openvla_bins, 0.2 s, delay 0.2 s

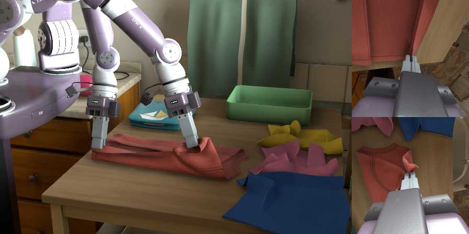R 40 60 1255, 30 95 8, -25 15 -96, 4. L -203 71 1348, -10 99 -4, -25 -6 -97, 5. Base. Camera 1383, -1 -94 -34

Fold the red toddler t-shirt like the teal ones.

131 128 141 120 111 124 4 129 128 132 116 127 130 19 128 128 128
